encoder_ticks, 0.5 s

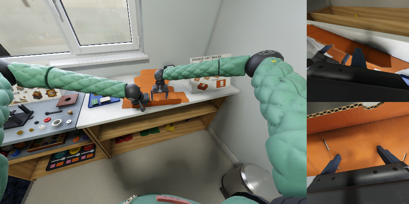R joints 96 33 -111 99 91 -71 57, 786 -92 795, 1 0 -100, -14 99 0, 110. L joints 98 39 -112 126 53 -55 103, 675 18 844, 45 -31 -84, 5 95 -32, 0. Torso joints 583. Base. Camera 144 -4 1348, 73 -4 -68, -6 -100 0
3139,2420,782,3174,3088,1241,2701,110,3160,2487,771,3480,2647,1417,3220,0,583,0,0,2048

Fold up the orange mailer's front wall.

3133,2420,780,3173,3087,1246,2693,110,3153,2500,769,3361,2862,1558,3033,0,582,0,0,2048
